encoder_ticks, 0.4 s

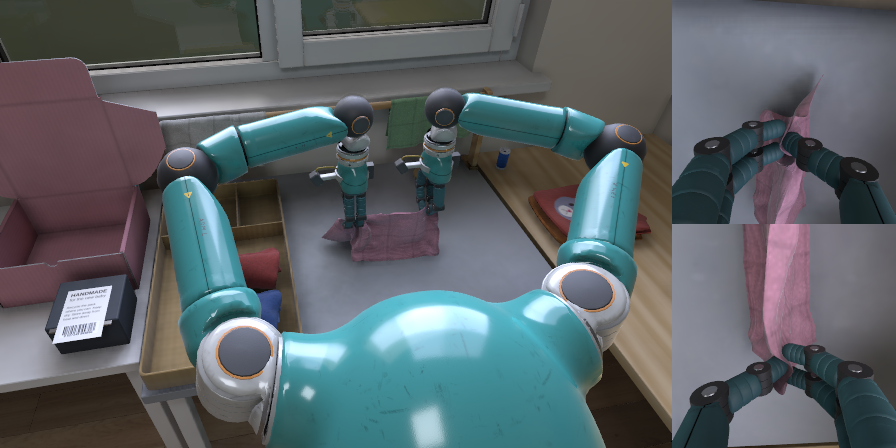R joints 130 72 -73 110 106 -97 69, 492 -168 97, 1 -1 -100, 100 -1 1, 0, tips 0 -6 142, 12 6 145, -12 7 145. L joints 136 45 -75 95 -74 96 81, 490 4 97, -1 1 -100, 100 0 -1, 0, tips 0 7 143, 12 -7 145, -12 -7 145. Torso joints 263. Base. Camera -224 179 721, 74 -15 -65, -20 -98 0
3525,2870,1218,3298,3256,948,2830,0,0,-6,142,12,6,145,-12,7,145,3590,2565,1195,3129,1206,3137,2969,0,0,7,143,12,-7,145,-12,-7,145,263,0,0,2048

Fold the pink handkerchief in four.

3579,2861,1222,3239,3262,912,2797,0,0,0,140,12,1,143,-12,1,142,3634,2563,1210,3077,1204,3172,2935,0,0,-1,139,12,-1,142,-12,-1,143,263,0,0,2048
